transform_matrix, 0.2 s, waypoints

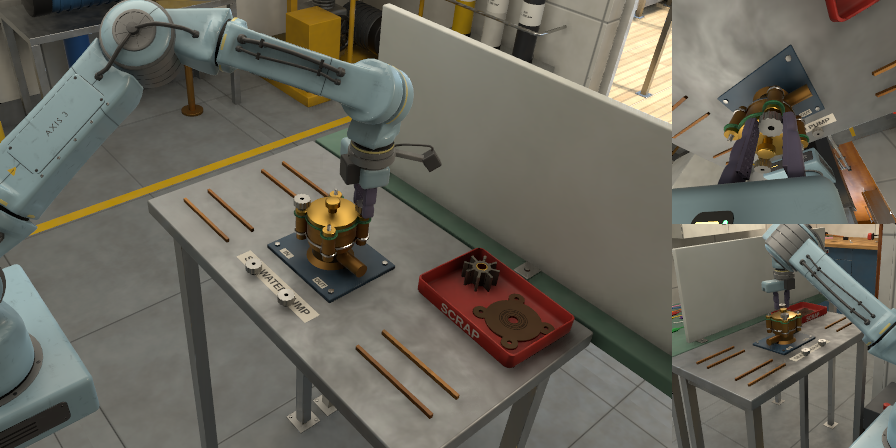R 612 -206 118, 0 0 -100, -35 -94 0, 28. Base. Camera 31 -811 717, 52 60 -60, 78 -63 4
matrix: 0.938 -0.347 0.000 0.612 -0.347 -0.938 0.002 -0.206 0.000 -0.002 -1.000 0.118; gripper: 0.028
base: 0.000 0.000 0.000

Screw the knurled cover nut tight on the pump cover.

matrix: 0.938 -0.347 0.000 0.613 -0.347 -0.938 0.002 -0.205 0.000 -0.002 -1.000 0.118; gripper: 0.040
